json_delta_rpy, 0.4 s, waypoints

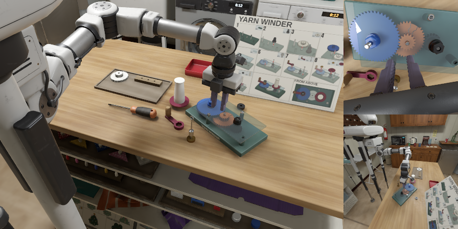R 645 -324 920, 0 0 -100, -21 -98 0, 22. Base. Camera -60 -451 1470, 71 29 -64, 37 -93 -1

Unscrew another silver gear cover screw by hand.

{"arm": {"position": {"x": 9.4, "y": -18.4, "z": 1.8}, "rotation": {"roll": 0.1, "pitch": 0.1, "yaw": -52.8}}, "base": {"forward": -0.1, "left": -0.1, "turn_left": 0.0}}
